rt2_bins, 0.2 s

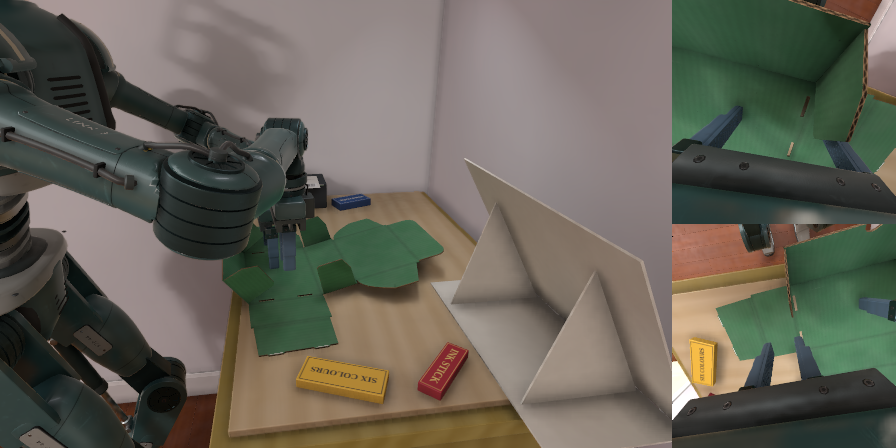R 417 -96 894, -2 -1 -100, 3 100 -1, 30. L 410 117 807, 1 0 -100, 2 100 0, 110. Base. Camera 321 -760 1237, 24 89 -39, 96 -27 0

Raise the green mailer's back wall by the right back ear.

0 155 134 125 129 156 128 185 128 128 128 128 128 128 0 128 128 128
